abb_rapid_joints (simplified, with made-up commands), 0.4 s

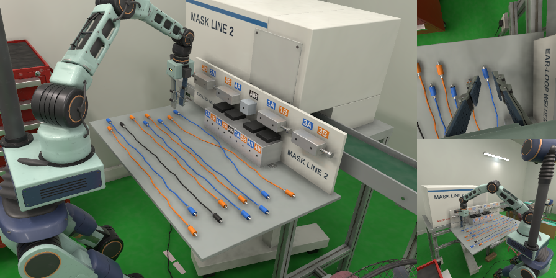R joints -40 48 -17 74 21 59 -83, 553 324 58, -1 9 -100, 98 18 0, 31. Torso joints 294. Base. Camera -151 -991 696, 48 73 -48, 85 -53 5
MoveAbsJ [-39.5,48.3,-17.0,73.9,20.7,58.8,-82.8], v10, fine, tool0;
g_MoveTo 31.3;
Set_torso [293.9];
Set_base [0.0,0.0,0.0];

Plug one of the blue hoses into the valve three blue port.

MoveAbsJ [-39.1,50.5,-15.8,75.5,21.1,55.0,-83.5], v100, fine, tool0;
Set_base [0.0,0.1,0.0];
